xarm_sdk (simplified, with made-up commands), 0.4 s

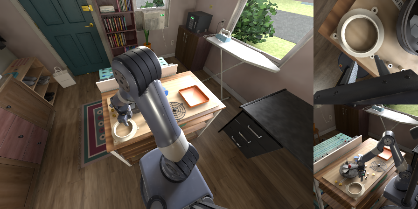R 417 179 150, 0 0 -100, 87 -49 0, 47. Base. Head -22 52. Camera 11 126 796, 57 -23 -79, -37 -93 0
arm.set_servo_cartesian([416.9, 178.7, 150.1, -180.0, -0.2, 60.6])
arm.set_gripper_position(360)
base.move(0.0, 0.0, 0.0)
head.move(-21.9, 52.0)

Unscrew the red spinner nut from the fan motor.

arm.set_servo_cartesian([452.1, 164.9, 189.2, -180.0, -0.2, 12.5])
head.move(-21.8, 51.8)
